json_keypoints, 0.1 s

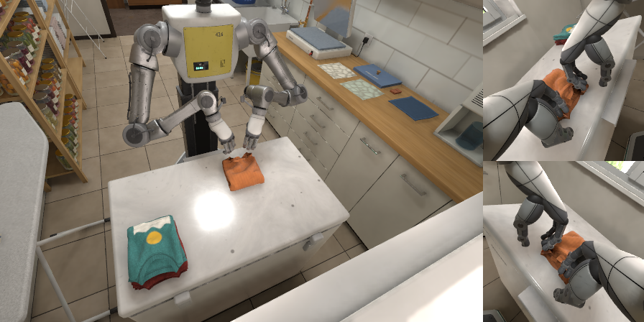R 408 -28 77, -13 7 -99, 95 31 -10, 30, tips 15 28 134, 25 73 135, 6 74 136, -11 74 131. L 423 76 78, -14 -3 -99, -84 54 10, 30, tips 15 -28 134, 25 -74 135, 7 -73 135, -11 -74 131. Base. Camera 1104 -337 829, -58 34 -74, 42 91 9
{"right": {"points": [423.4, -36.2, 196.0, 384.3, -35.5, 79.9, 431.6, -20.1, 74.8], "thumb": [14.8, 27.6, 134.1], "index": [24.6, 73.4, 135.4], "middle": [6.4, 74.2, 135.7], "ring": [-11.4, 74.1, 131.3]}, "left": {"points": [439.9, 80.4, 197.1, 402.6, 89.9, 80.7, 444.2, 63.0, 75.8], "thumb": [14.8, -27.7, 133.7], "index": [24.7, -73.8, 135.2], "middle": [6.6, -73.5, 135.1], "ring": [-11.3, -74.1, 131.1]}, "base": [0.0, 0.0, 0.000]}

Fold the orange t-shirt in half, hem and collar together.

{"right": {"points": [423.6, -35.8, 204.3, 384.1, -35.4, 88.2, 431.8, -19.8, 83.0], "thumb": [15.0, 27.7, 134.1], "index": [24.5, 73.3, 135.4], "ring": [-11.4, 74.2, 130.9]}, "left": {"points": [440.2, 79.6, 205.3, 402.5, 89.4, 89.0, 444.4, 62.1, 84.0], "thumb": [14.4, -27.0, 134.2], "index": [25.1, -74.7, 135.0], "middle": [6.6, -74.0, 134.6]}, "base": [-0.1, 0.0, 0.000]}
